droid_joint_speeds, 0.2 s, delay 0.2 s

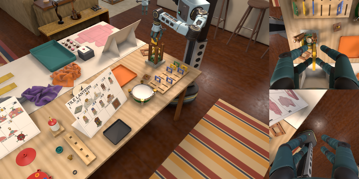R joints 98 82 -86 124 -83 99 -29, 379 -319 275, 1 0 -100, -31 -95 0, 36, tips 19 -26 131, 19 26 131, -19 26 131, -19 -25 131. L joints 90 54 -76 110 -86 103 86, 442 211 286, 0 0 -100, 87 49 0, 30, tips 19 24 131, 19 -23 131, -19 -9 128, -19 9 127. Torso joints 745. Base. Camera 979 1539 1157, -17 -67 -72, -97 26 -1

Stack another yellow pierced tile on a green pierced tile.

[0.00, 0.00, 0.00, 0.00, 0.00, 0.00, 0.00, 0.68, 0.000, 0.000, 0.000, 0.000, 0.000, 0.000, 0.000, 0.000, 0.000, 0.000, 0.000, 0.000, -0.01, 0.00, 0.00, 0.00, -0.01, -0.01, -0.01, 0.73, 0.000, 0.000, 0.000, 0.000, 0.000, 0.000, 0.000, 0.000, 0.000, 0.000, 0.000, 0.000, 0.000, 0.000, 0.000, 0.00]
